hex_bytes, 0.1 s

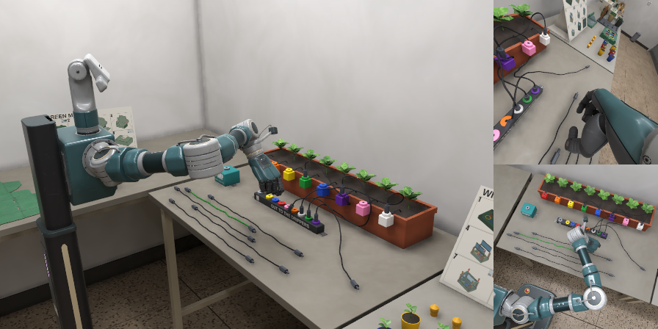R 58 668 1497, 4 97 23, 58 17 -80, 17, tips 17 25 106, 17 69 108, 6 44 74, -10 40 66, -22 39 59. Base. Camera 836, -1 35 94, 100 4 0

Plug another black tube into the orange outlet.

7E68F78117EE75874AD32800800800800800800800800800800800800800800800800800800
